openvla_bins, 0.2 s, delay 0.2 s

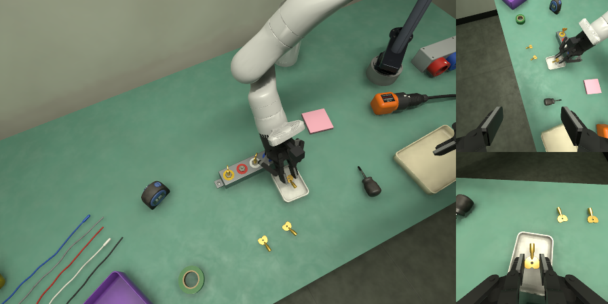R 162 57 722, 36 81 47, -86 48 -18, 24. L 368 38 429, -34 48 81, -13 -88 46, 85. Camera 728, -6 -46 -89

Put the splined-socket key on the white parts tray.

128 129 131 128 128 128 43 128 128 128 128 128 128 255
